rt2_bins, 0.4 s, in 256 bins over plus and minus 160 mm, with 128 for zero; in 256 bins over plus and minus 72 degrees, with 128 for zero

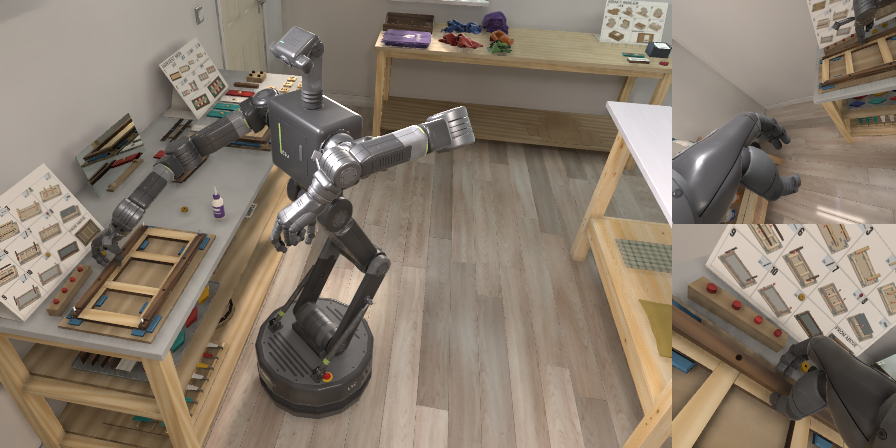R 645 -190 49, -1 0 -100, 66 -75 -1, 30, tips 15 25 124, 24 69 125, 7 69 125, -10 40 66, -22 39 59. L 333 396 361, 0 -1 -100, -95 30 0, 46, tips 15 -16 124, 24 -77 125, 6 -77 125, -10 -40 66, -22 -39 60. Base. Camera 822 1151 1119, -50 -61 -62, -78 62 1

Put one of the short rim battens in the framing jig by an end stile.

0 105 106 167 128 128 127 177 128 128 128 128 128 128 128 128 128 128 128 128 128 128 128 128 128 128 128 128 128 133 128 128 128 128 128 128 128 128 128 128 128 128 128 128 128 128 128 128
